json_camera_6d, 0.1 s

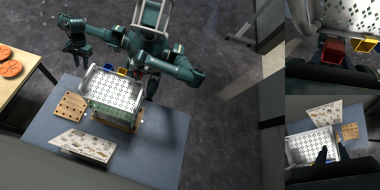R -319 -154 755, -19 68 71, -95 -31 5, 36. L -20 -150 923, -4 17 98, -92 -39 4, 55. Base. Camera 1949, 10 -41 -91
{"right": {"position": [-0.319, -0.154, 0.755], "rotation": [-0.256, 0.667, -0.700, -0.949, -0.312, 0.049], "gripper": 0.036}, "left": {"position": [-0.020, -0.150, 0.923], "rotation": [-0.392, 0.903, -0.173, -0.919, -0.392, 0.036], "gripper": 0.055}, "base": [0.000, 0.000, 0.000]}

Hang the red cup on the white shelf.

{"right": {"position": [-0.318, -0.153, 0.755], "rotation": [-0.256, 0.666, -0.701, -0.949, -0.313, 0.050], "gripper": 0.036}, "left": {"position": [-0.034, -0.144, 0.930], "rotation": [-0.322, 0.931, -0.170, -0.947, -0.321, 0.034], "gripper": 0.045}, "base": [0.000, 0.000, 0.000]}
